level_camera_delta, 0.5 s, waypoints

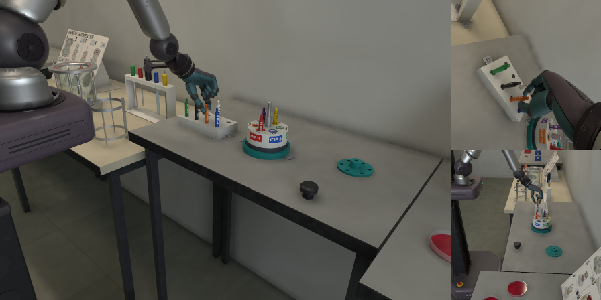R -52 343 1007, 32 94 -12, 44 -4 90, 6, tips 15 32 124, 15 62 125, 7 44 74, -10 40 66, -21 39 60. Base. Camera 422, 1 43 90, 100 -2 0

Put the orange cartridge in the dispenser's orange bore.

R501477500500500500494t499502500i501496500m500500500r500500500l501500499 B500500500
